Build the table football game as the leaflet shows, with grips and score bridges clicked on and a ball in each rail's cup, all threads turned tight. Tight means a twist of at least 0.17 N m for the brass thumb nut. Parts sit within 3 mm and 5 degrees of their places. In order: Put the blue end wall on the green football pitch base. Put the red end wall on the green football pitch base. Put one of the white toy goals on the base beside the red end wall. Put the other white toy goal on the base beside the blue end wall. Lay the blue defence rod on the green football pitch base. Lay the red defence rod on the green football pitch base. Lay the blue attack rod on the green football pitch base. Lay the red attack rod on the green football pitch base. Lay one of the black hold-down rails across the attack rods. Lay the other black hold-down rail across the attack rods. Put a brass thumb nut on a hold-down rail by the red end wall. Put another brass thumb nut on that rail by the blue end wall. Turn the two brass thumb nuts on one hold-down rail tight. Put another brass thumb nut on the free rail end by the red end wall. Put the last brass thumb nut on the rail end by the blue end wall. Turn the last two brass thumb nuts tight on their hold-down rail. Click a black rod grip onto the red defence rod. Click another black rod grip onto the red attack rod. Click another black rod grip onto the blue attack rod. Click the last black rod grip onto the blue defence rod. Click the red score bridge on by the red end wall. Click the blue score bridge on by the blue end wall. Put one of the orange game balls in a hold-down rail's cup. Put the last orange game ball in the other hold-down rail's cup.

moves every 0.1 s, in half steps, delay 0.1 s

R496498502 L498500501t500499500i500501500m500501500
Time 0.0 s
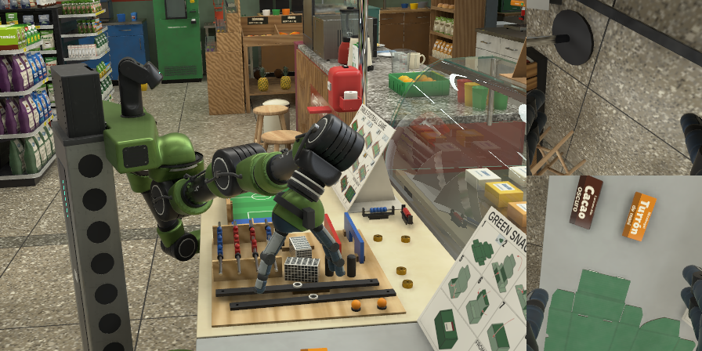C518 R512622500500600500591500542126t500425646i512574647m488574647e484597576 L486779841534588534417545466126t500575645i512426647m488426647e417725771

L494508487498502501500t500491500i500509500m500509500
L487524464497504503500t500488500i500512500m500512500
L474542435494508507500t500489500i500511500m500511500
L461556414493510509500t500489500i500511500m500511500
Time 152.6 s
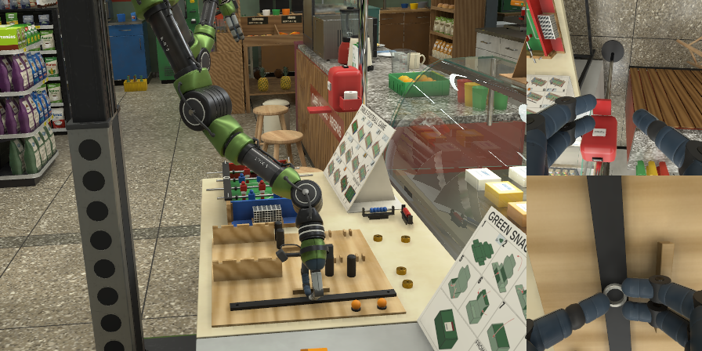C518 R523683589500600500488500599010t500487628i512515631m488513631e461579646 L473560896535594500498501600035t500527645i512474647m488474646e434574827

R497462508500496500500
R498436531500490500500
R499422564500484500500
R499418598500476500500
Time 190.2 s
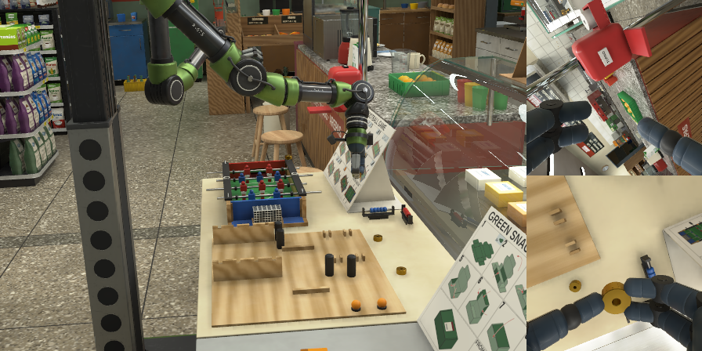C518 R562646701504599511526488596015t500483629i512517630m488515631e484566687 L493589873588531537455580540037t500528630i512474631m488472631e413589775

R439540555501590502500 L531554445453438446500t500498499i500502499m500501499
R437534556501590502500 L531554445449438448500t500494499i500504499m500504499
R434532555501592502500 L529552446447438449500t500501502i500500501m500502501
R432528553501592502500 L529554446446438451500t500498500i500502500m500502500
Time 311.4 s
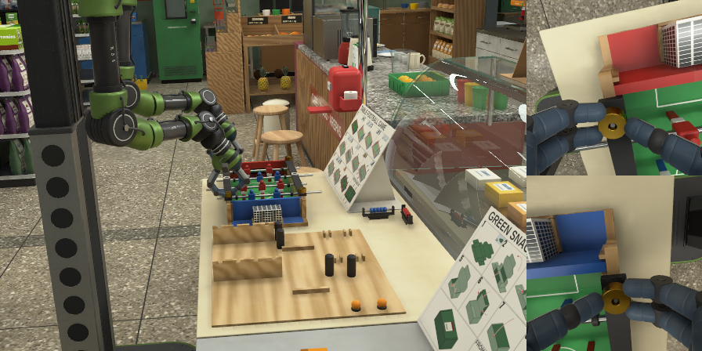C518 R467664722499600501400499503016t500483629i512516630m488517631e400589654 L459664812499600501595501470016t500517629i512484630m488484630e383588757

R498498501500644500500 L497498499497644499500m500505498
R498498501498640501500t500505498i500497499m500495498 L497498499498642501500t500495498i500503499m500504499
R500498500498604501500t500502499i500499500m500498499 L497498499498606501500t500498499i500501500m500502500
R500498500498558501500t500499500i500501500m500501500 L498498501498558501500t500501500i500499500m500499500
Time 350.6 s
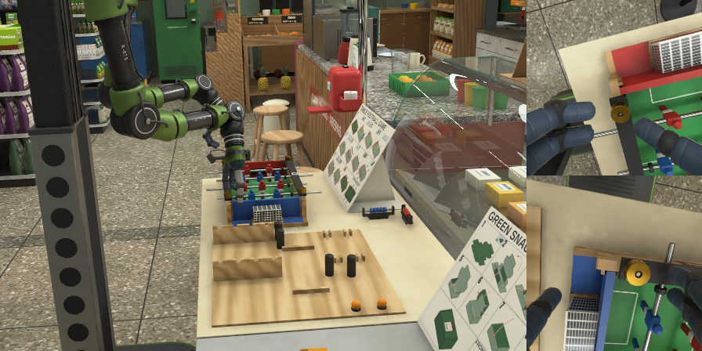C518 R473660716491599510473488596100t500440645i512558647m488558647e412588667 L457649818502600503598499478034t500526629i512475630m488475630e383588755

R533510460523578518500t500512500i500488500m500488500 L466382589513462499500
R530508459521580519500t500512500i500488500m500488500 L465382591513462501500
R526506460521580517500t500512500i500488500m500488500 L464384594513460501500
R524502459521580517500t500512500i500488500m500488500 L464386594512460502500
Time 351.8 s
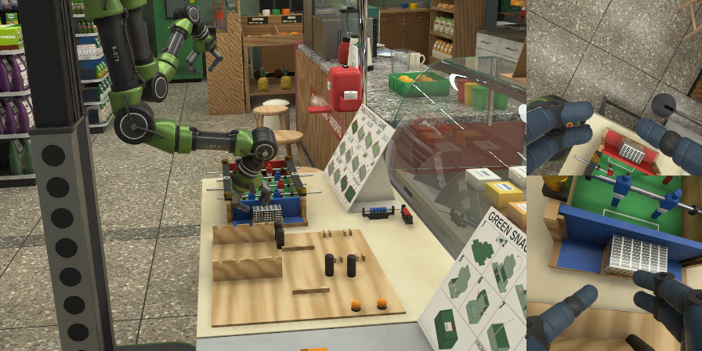C518 R487662695516582555593469521032t500476644i512525646m488525646e412589658 L438587869488597522587499549036t500527629i512474630m488474631e402587786

R510500448534578509500t500497501 L467398586509468507500
R509500444535576506500i500502501m500503501 L471410574507472506500
R510500441538576503500 L476422560507478506500
R508502438541574500500 L482440545506486504500
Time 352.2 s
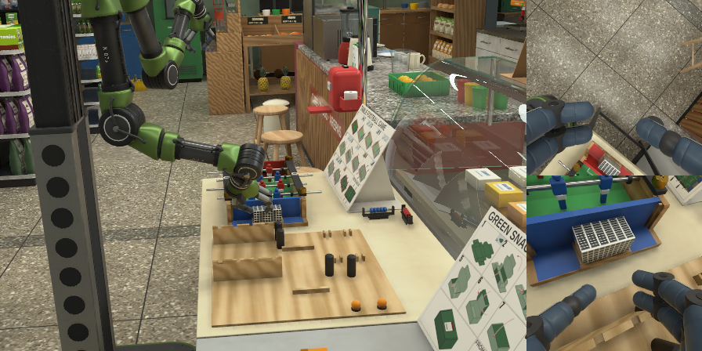C518 R490662687538572558592476469035t500473645i512526646m488526646e404589657 L432569885480595524576499565036t500527629i512474630m488474631e408580806

R509504435545572494500 L486454532503490503500
R511506434545566487500 L490474517
R514510437541560484500
R515516443535550480500
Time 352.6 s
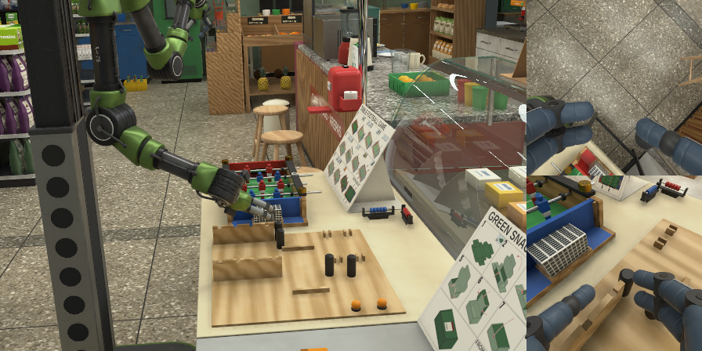C518 R493662675564556552569489428037t500473645i512526647m488527647e398589659 L430561892476594524570500571036t500527629i512474630m488474631e411575815

R517520449528540479500 L498498496
R516522462521530482500
R517522473513522486500
R510516487
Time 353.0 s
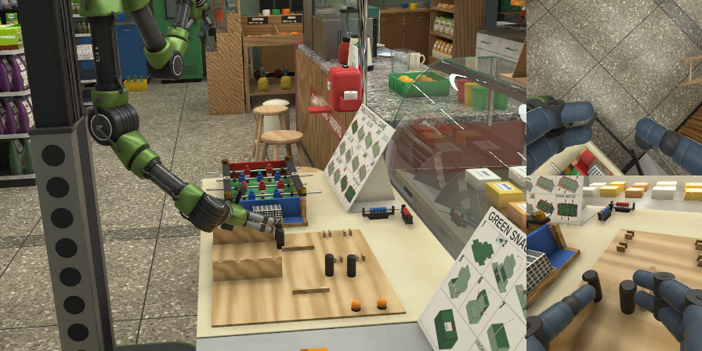C518 R497665666582539542546499411037t500473645i512526647m488527647e400589659 L430560892476594524570500571036t500527629i512474630m488474631e411574815

R504508494503506497500
hold
hold
hold
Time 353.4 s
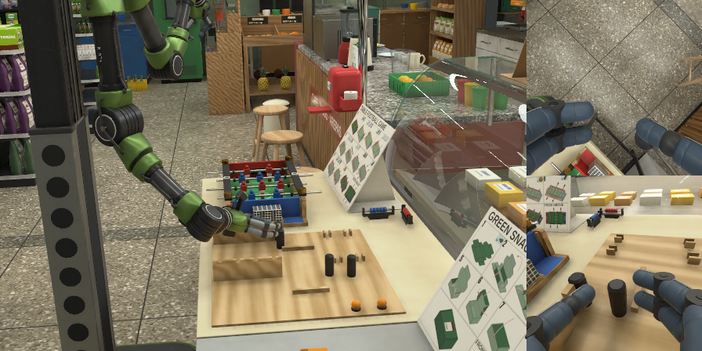C518 R499667665586534539541500409037t500473645i512526647m488527647e403589657 L430560892476594524570500571036t500527629i512474630m488474631e411574815

hold
hold
hold
L498498496
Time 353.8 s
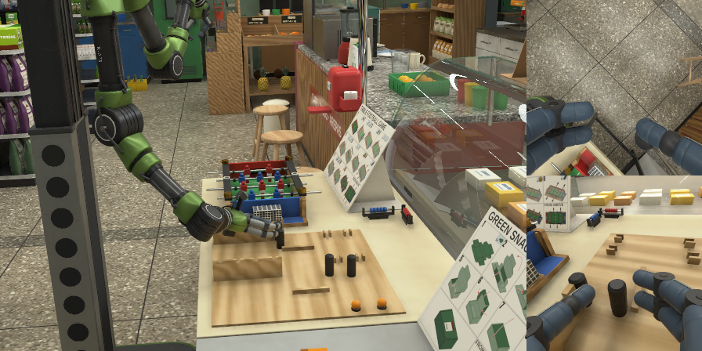C518 R499667665586534538541500409037t500473645i512526647m488527647e402589657 L430560892476594524570500571036t500527629i512474630m488474631e411574815

hold
hold
hold
hold
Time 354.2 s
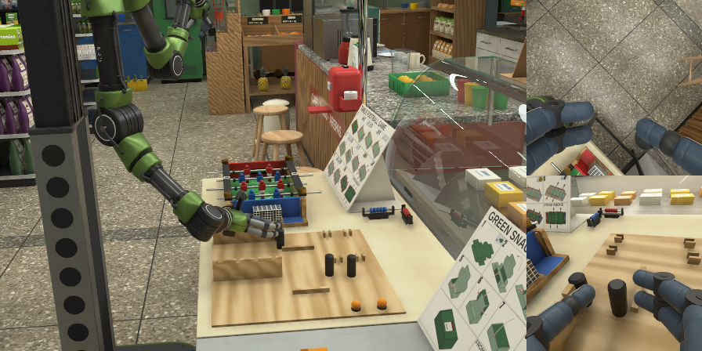C518 R499667665586534538541500409037t500473645i512526647m488527647e402589657 L430560892476594524570500571036t500527629i512474630m488474631e411574815

hold
hold
hold
hold
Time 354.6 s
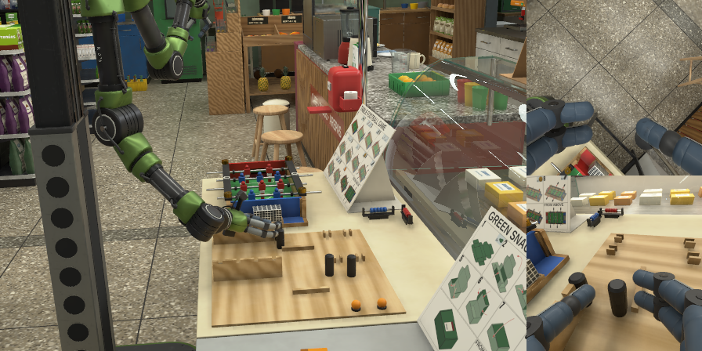C518 R499667665586534538541500409037t500473645i512526647m488527647e402589657 L430560892476594524570500571036t500527629i512474630m488474631e411574815

R504510500
R511520504500498500500
R518530507
R521532508t500504500i500496500m500495500
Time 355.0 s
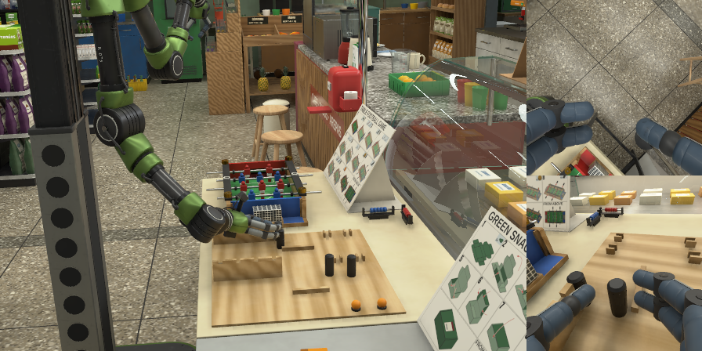C518 R500668665586534539541500409037t500473645i512526647m488527647e404589656 L430560892476594524570500571036t500527629i512474630m488474631e411574815

R518528505t500505500i500495500
R511522504t500505500i500495500m500495500
R505512502t500505500i500495500m500495500
Rt500505500i500495500m500495500
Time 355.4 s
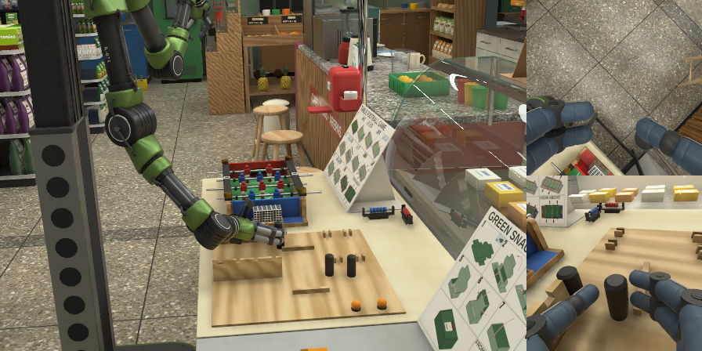C518 R503674667585534539542500409028t500477645i512522647m488522647e412589652 L430560892476594524570500571036t500527629i512474630m488474631e411574815

Rt500505500i500495500m500495500
Rt500505500i500495500m500495500 L497498497
Rt500501500i500495500m500494500
Rt500505498i500496498m500496498
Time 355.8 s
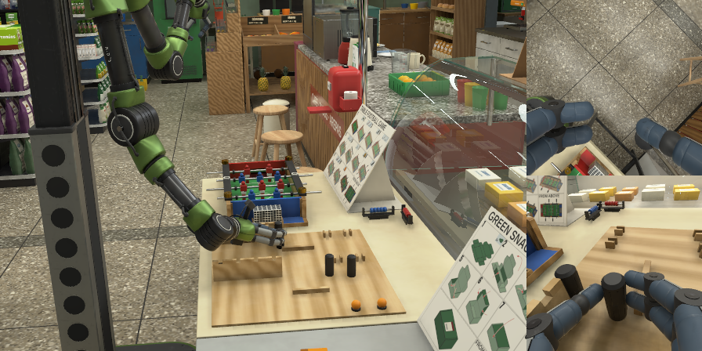C518 R503674667585534539542500409019t500482646i512518647m488518647e414589652 L430560892476594524570500571036t500527629i512474630m488474631e411574815

Rt500510496i500493497m500493497
Rt500515494i500490496m500490496
Rm500490496
Rm500489496
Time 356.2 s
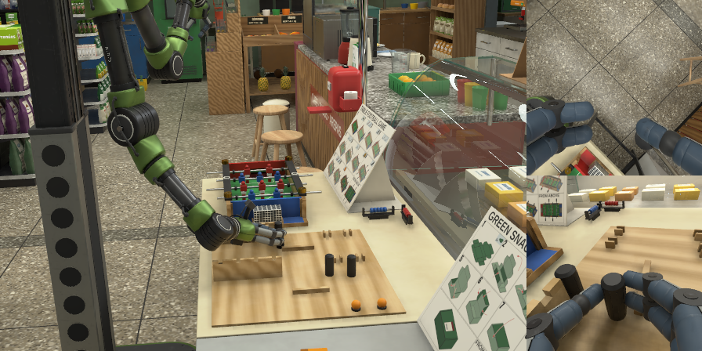C518 R503674667585535539542500409016t500483645i512516646m488516647e414589652 L430560892476594524570500571036t500527629i512474630m488474631e411575815

hold
hold
hold
hold
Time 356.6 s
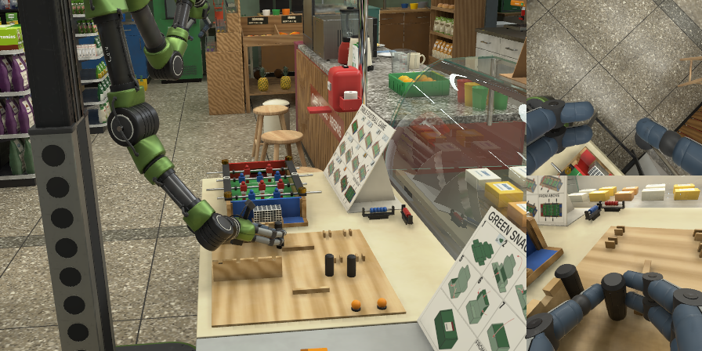C518 R503674667585535539542500409016t500483645i512516646m488516647e414589652 L430560892476594524570500571036t500527629i512474630m488474631e411575815

hold
hold
hold
hold
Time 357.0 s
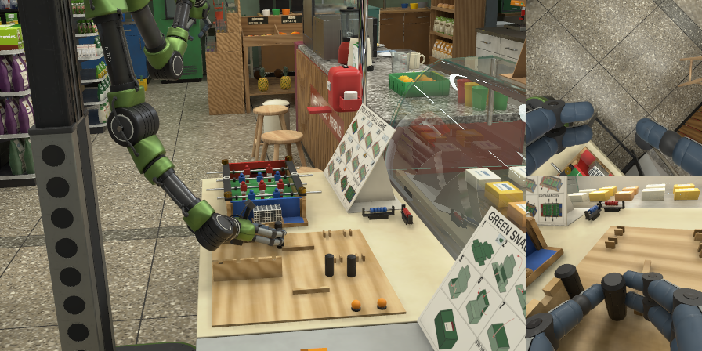C518 R503674667585535539542500409016t500483645i512516646m488516647e414589652 L430560892476594524570500571036t500527629i512474630m488474631e411575815

hold
hold
hold
hold
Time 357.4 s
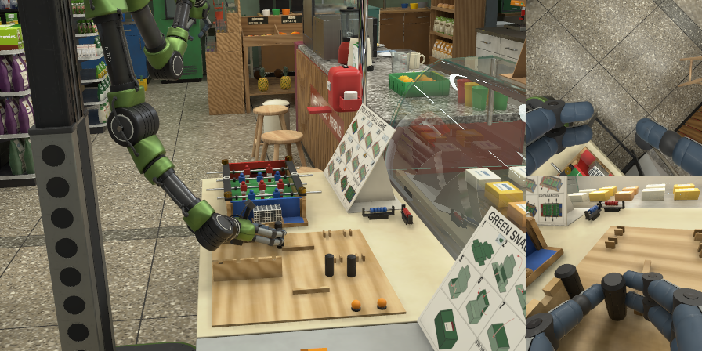C518 R503674667585535539542500409016t500483645i512516646m488516647e414589652 L430560892476594524570500571036t500527629i512474630m488474631e411575815

hold
hold
hold
hold
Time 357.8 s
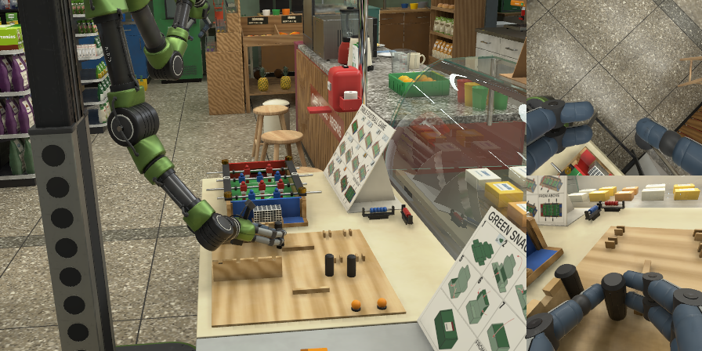C518 R503674667585535539542500409016t500483645i512516646m488516647e414589652 L430560892476594524570500571036t500527629i512474630m488474631e411575815

hold
hold
hold
hold
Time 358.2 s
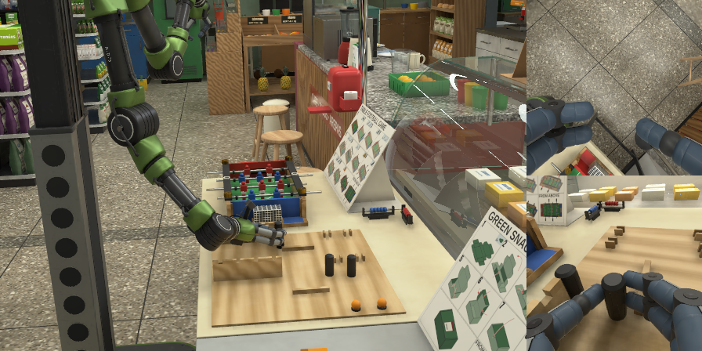C518 R503674667585535539542500409016t500483645i512516646m488516647e414589652 L430560892476594524570500571036t500527629i512474630m488474631e411575815

R497482499
R496460502496496502500
R486434513487482506500
R473414529476466510500
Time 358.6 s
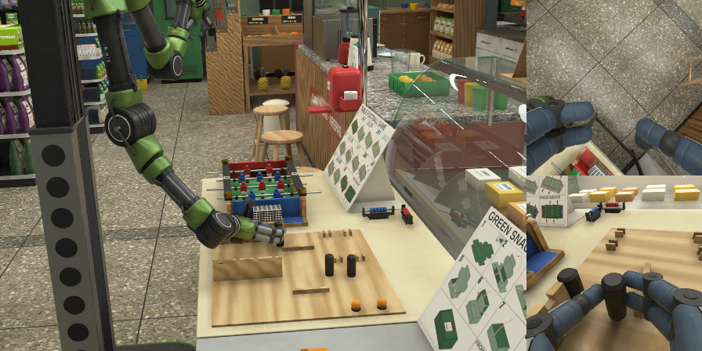C518 R503672667585535540542500409016t500483645i512516646m488516647e410589654 L430560892476594524570500571036t500527629i512474630m488474631e411575815

R455406557464448513500
R440410583455438513500
R430426604449434509500
R424440616446434501500
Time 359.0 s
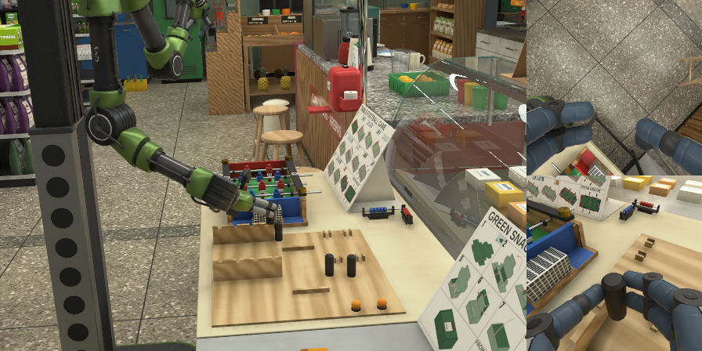C518 R496657677569550552566487426016t500483645i512516646m488516647e396589660 L429560892476594524570500571036t500527629i512474630m488474631e411575815

R423456625449436494500
R420468628451438488500
R420480633457440481500
R421488634460442478500
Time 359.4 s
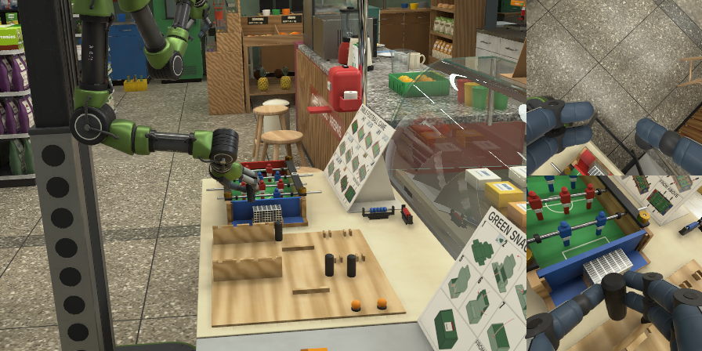C518 R482649698548568555587467464016t500483645i512516646m488516647e386588656 L430560892476594524570500571036t500527629i512474630m488474631e411575815

R422496636465444474500
R424500637469444470500
R424506637474446465500
R422512638478448464500
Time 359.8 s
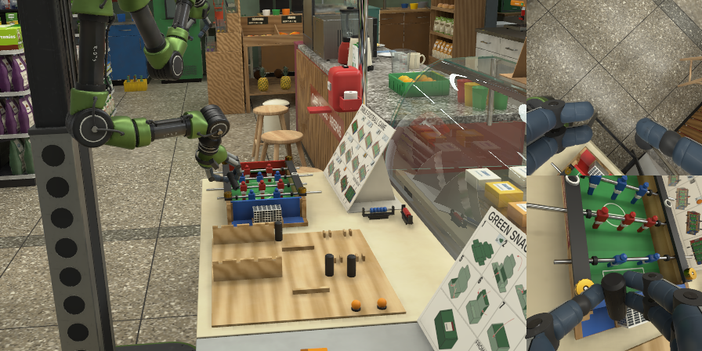C518 R468648722541574553586449504016t500483645i512516646m488516647e387588648 L430560892476594524570500571036t500527629i512474630m488474631e411575815

R422518638482448462500
R423522640486450462500
R424528637490450461500
R424532637494450461500
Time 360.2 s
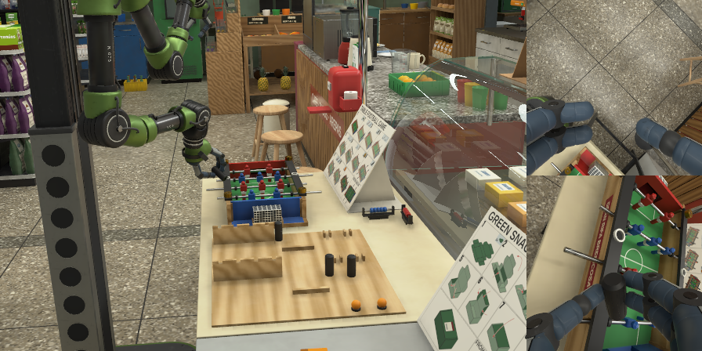C518 R454650746541572556566434536016t500483645i512516646m488516647e397589649 L430560892476594524570500571036t500527629i512474630m488474631e411575815

R425536635499450461500
R429540633503452462500
R433544627506454463500
R439546620509456466500
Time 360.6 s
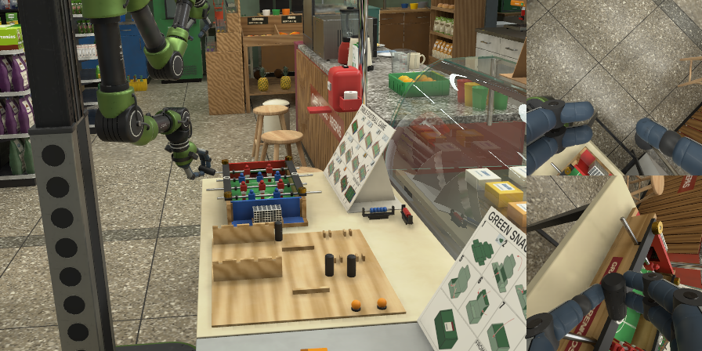C518 R442656771540563567535422552016t500483645i512516646m488516647e404589661 L430560892476594524570500571036t500527629i512474630m488474631e411575815

R447546604509460470500
R458544585509464476500
R472540560509472481500
R483534540508480488500
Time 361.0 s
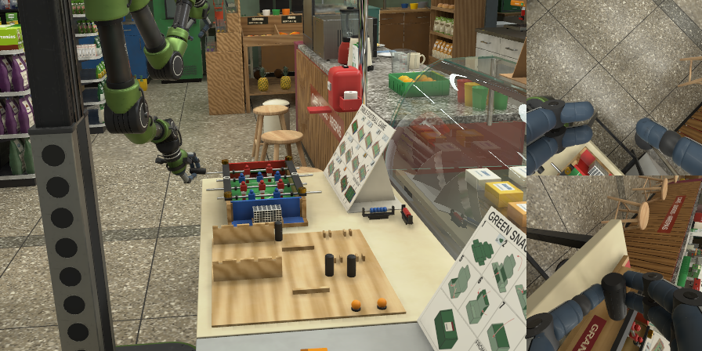C518 R432664791534551579506415553016t500483645i512516646m488516647e405587677 L430560892476594524570500571036t500527629i512474630m488474631e411575815

R491522519504488494500
R497510508i500489496
hold
hold
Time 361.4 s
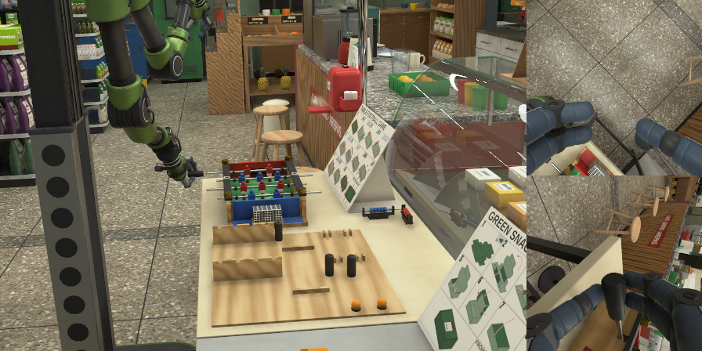C518 R430669796529547583496413550016t500483645i512516646m488516647e405586683 L430560892476594524570500571036t500527629i512474630m488474631e411575815

hold
hold
hold
hold
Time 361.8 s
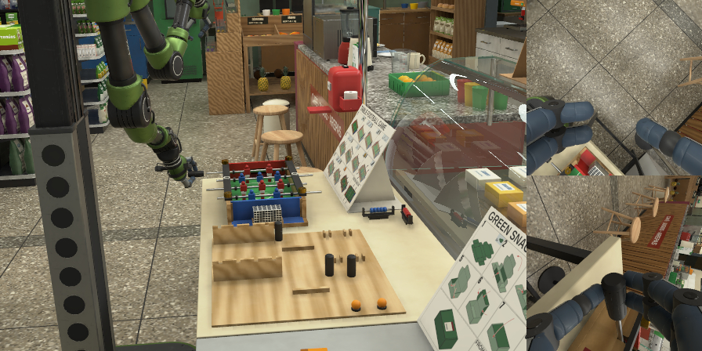C518 R430669796529547583496414550016t500483645i512516646m488516647e405586683 L430560892476594524570500571036t500527629i512474630m488474631e411575815

R502500499501500497500
R506500499501502497500
R509500501501504497500
R511500500
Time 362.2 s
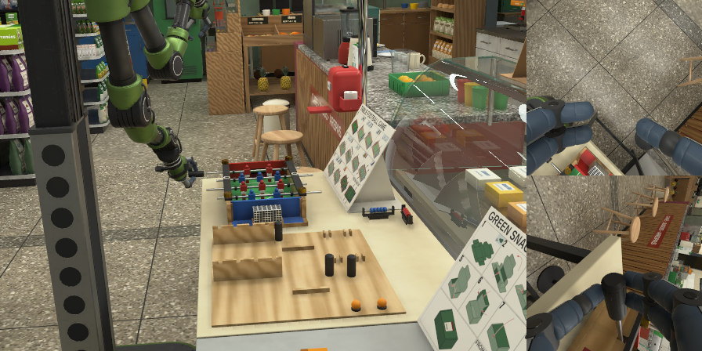C518 R431669797530547583495413550016t500483645i512516646m488516647e405585684 L430560892476594524570500571036t500527629i512474630m488474631e411575815

R511500500
R510500498
R510498498
R510498498
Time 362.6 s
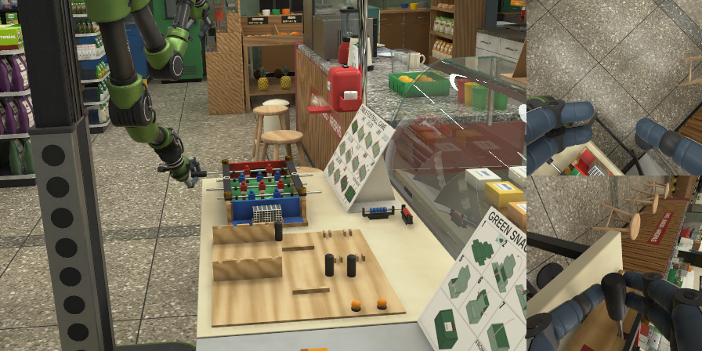C518 R433669797531546583496413550016t500483645i512516646m488516647e406585685 L430560892476594524570500571036t500527629i512474630m488474631e411575815

R511498500
R511498500
R511498500
R511498500
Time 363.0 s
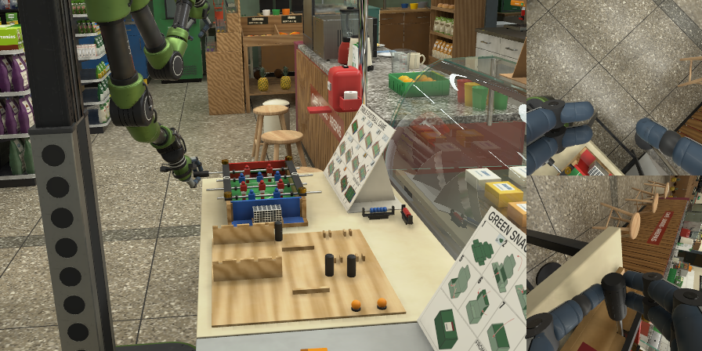C518 R435669797531546583496413550016t500483645i512516646m488516647e406585685 L430560892476594524570500571036t500527629i512474630m488474631e411575815

R511498500
R513498499
R512498497
R512498497
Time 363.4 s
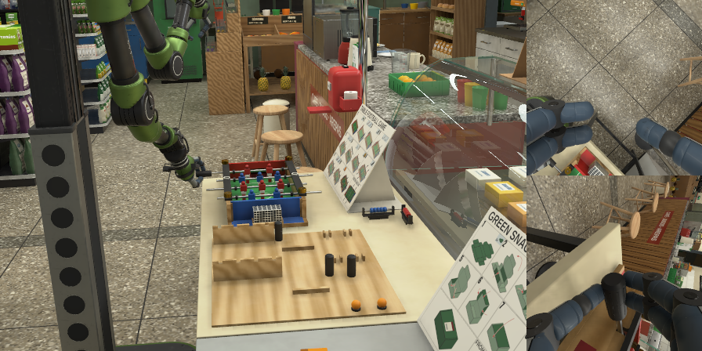C518 R437669797531546583496413550016t500483645i512516646m488516647e407585686 L430560892476594524570500571036t500527629i512474630m488474631e411575815

R510498498
R511498500
R511498500
R511498500
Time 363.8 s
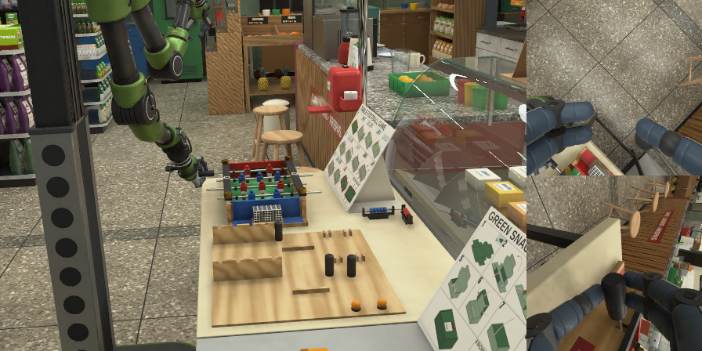C518 R440669797531546583496413550016t500483645i512516646m488516647e408585686 L430560892476594524570500571036t500527629i512474630m488474631e411575815

R510500498
R510500498
R512498497
R510498498
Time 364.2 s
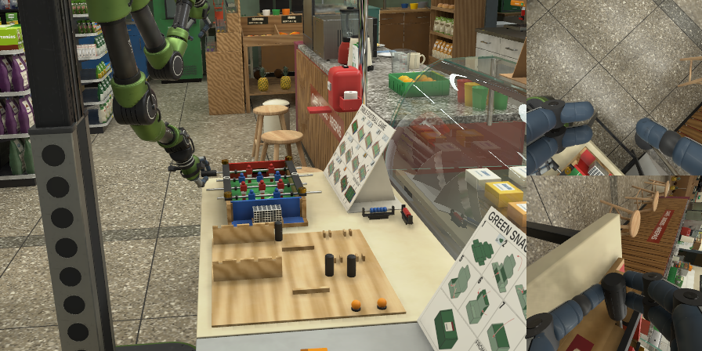C518 R442669798531546583496413550016t500483645i512516646m488516647e409584687 L430560892476594524570500571036t500527629i512474630m488474631e411575815

R506498499
hold
hold
R499498498
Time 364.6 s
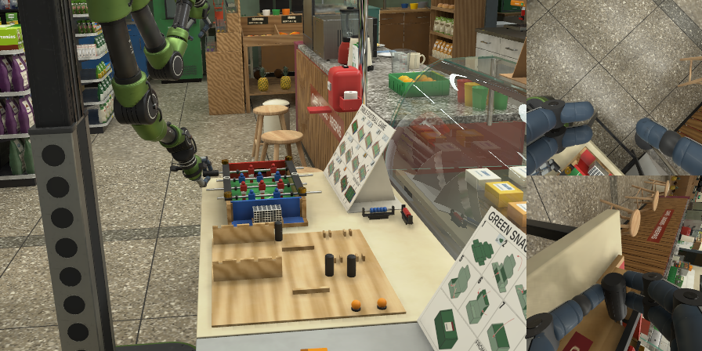C518 R443669798531546583496413550016t500483645i512516646m488516647e409584687 L430560892476594524570500571036t500527629i512474630m488474631e411575815

hold
hold
R499502498t500515494i500486495m500487495
R501506497t500523489i500480491m500480491
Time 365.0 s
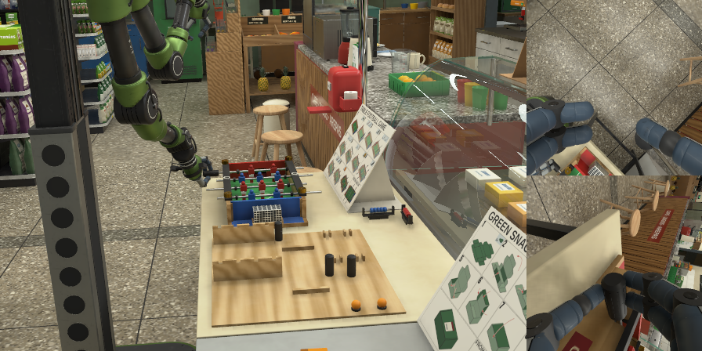C518 R443669798531546583496413550016t500483645i512516646m488516647e409584687 L430560892476594524570500571036t500527629i512474630m488474631e411575815

R504508498t500525488i500479491m500479491
R504510498i500479490m500479490
R505512496m500478490
R506514498
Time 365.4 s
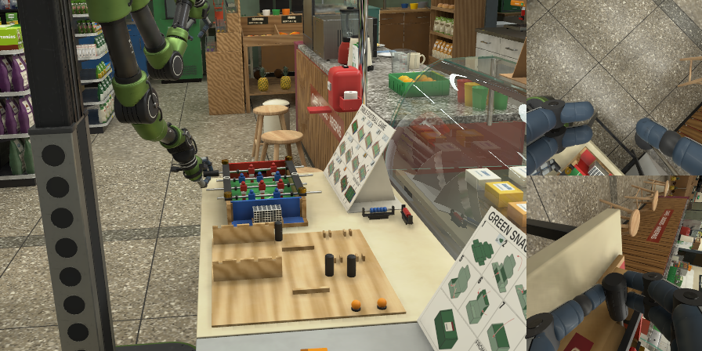C518 R444670798531546583495413549015t500485644i512517646m488517646e409584688 L429560892476594524570500571036t500527629i512474630m488474631e411575815

R510514498
R512512497t500521490i500476489m500475489
R514510498498502501500
R516510497t500519491
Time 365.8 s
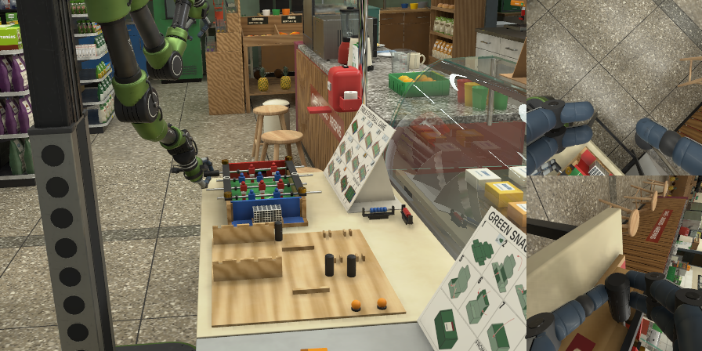C518 R444671798531545584495413549014t500487643i512518647m488519646e410583689 L429560892476594524570499571036t500527629i512474630m488474631e411575815

R519508498t500521489i500477491m500476491
R522508499
R522508499
hold
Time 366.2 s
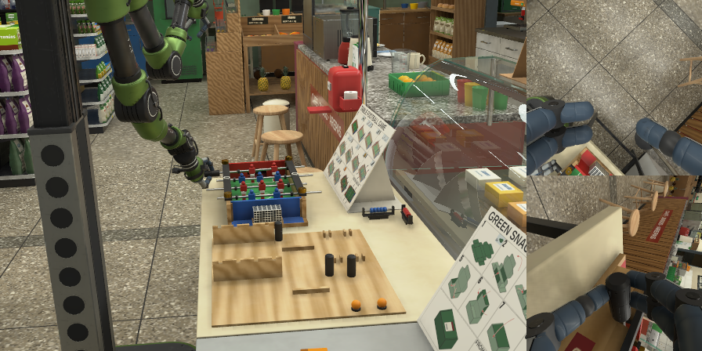C518 R445671798531545584494413549014t500488642i512519647m488520647e410583689 L428560892476594524570499571036t500527629i512474630m488474631e411575815

hold
hold
hold
hold
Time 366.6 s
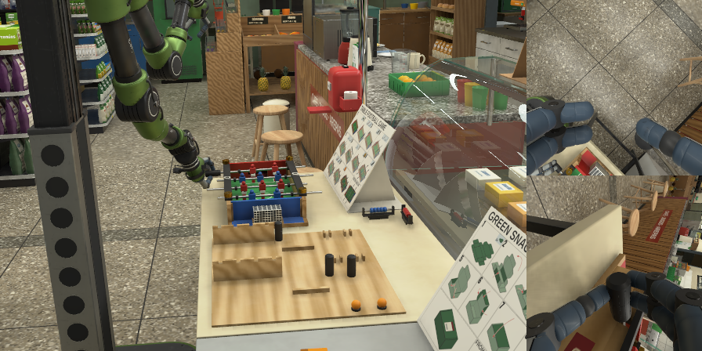C518 R445671798531545584494413549014t500488642i512519647m488520647e410583690 L429560892476594524570499571036t500527629i512474630m488474631e411575815

hold
R514508496
R507506497503502503500t500516493i500480492m500479492
R500504496508502503500t500512495i500483494m500482494
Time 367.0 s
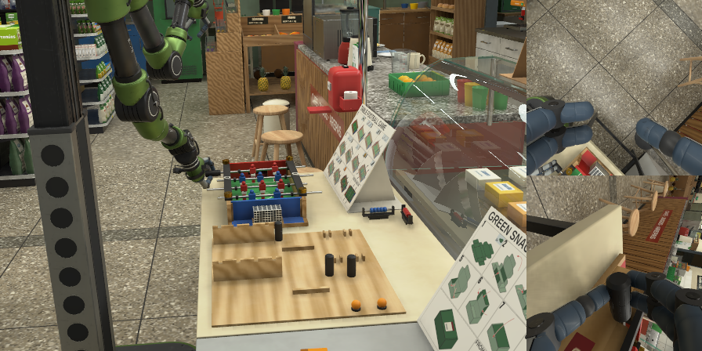C518 R445671798531545584494413549014t500488642i512519647m488520647e410583690 L429560892476594524570499571036t500527629i512474630m488474631e411575815

R494504496512502502500t500510497i500485495m500484495
R489502496513502501500t500508498i500486496m500485496
R482500495515500500500t500507498i500488496m500487496
R476500495515500500500t500507498
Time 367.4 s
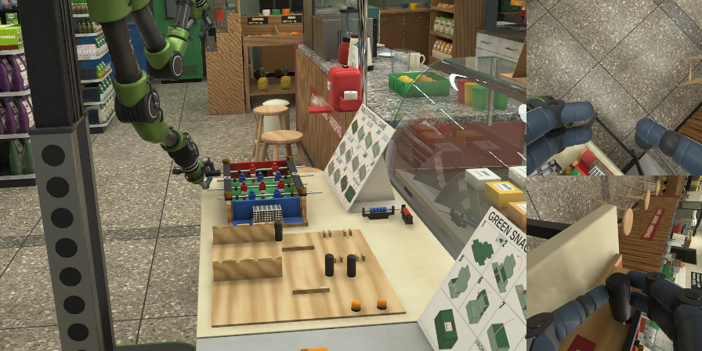C518 R445671798532540586495410543016t500487643i512519647m488520647e410584688 L430560892476594524570500571036t500527629i512474630m488474631e411575815

R474498496515500500500t500507498i500490497m500489497
R477498497513500501500m500490497
R484498498509498501500t500507497i500491497m500491497
Ri500492498m500492498
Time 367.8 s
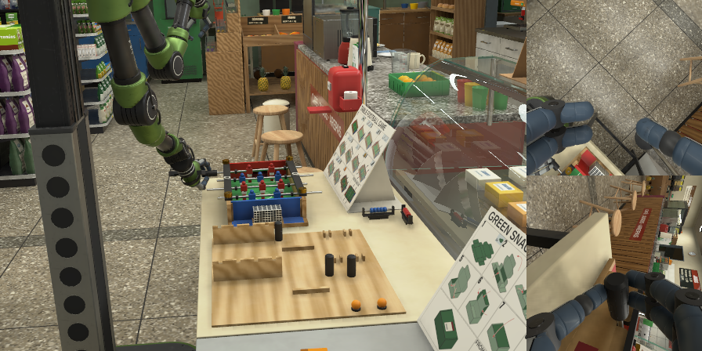C518 R442670798532532589495406535016t500485644i512519647m488519647e409585686 L430560892476594524570500571036t500527629i512474630m488474631e411575815

hold
Rm500493498
hold
R497498499
